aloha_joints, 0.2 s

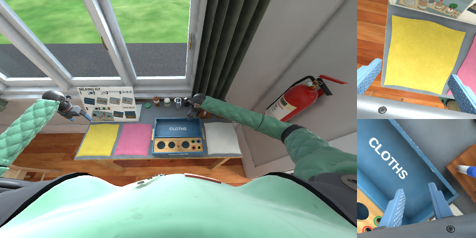R joints 39 40 -68 112 50 -80 2, 627 -91 147, 8 16 -98, 88 -47 0, 39. L joints -10 60 5 104 60 -90 10, 563 665 212, 0 0 -100, 0 -100 0, 110. Torso joints 885. Base. Head 0 57. Camera 130 4 901, 54 0 -84, 0 -100 0
[-0.183, 1.055, 0.085, 1.814, 1.049, -1.579, 0.169, 1.00, 0.685, 0.696, -1.191, 1.948, 0.869, -1.394, 0.034, 0.35, 0.885, 0.000, 0.000, 0.000, -0.001, 0.999]

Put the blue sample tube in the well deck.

[-0.183, 1.055, 0.086, 1.814, 1.049, -1.579, 0.169, 1.00, 0.665, 0.692, -1.155, 1.937, 0.836, -1.399, 0.166, 0.35, 0.885, 0.000, 0.000, 0.000, 0.000, 0.999]
